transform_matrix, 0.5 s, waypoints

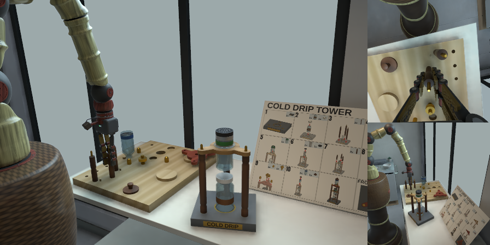R 436 145 906, 0 0 -100, -9 100 0, 20. Base. Camera -122 -916 1403, 64 71 -29, 73 -68 -4
matrix: -0.996 -0.086 0.003 0.436 -0.086 0.996 0.004 0.145 -0.003 0.004 -1.000 0.906; gripper: 0.020
base: 0.000 0.000 0.000

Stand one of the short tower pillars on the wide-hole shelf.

matrix: -0.996 -0.086 0.004 0.437 -0.086 0.996 0.005 0.143 -0.005 0.005 -1.000 0.916; gripper: 0.010
